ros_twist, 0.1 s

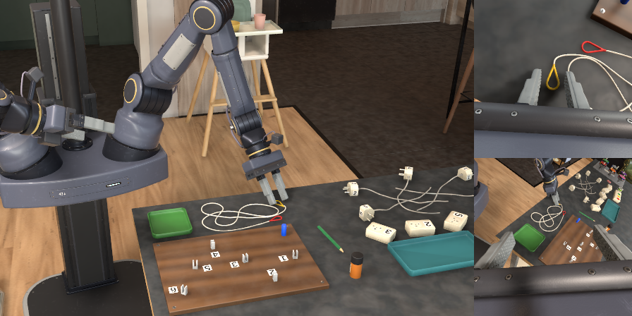R 465 -18 321, -22 87 -45, 81 42 41, 110. L 397 457 16, 59 17 -79, 28 -96 1, 32. Camera 1646 -183 849, -82 34 -45, 38 92 1

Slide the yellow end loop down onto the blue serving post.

right_twist: {linear: {x: 0.000, y: 0.000, z: 0.000}, angular: {x: 0.00, y: 0.00, z: 0.00}}
right_gripper: {position: 0.110}
left_twist: {linear: {x: 0.001, y: -0.003, z: -0.005}, angular: {x: 0.00, y: 0.00, z: 0.00}}
left_gripper: {position: 0.026}
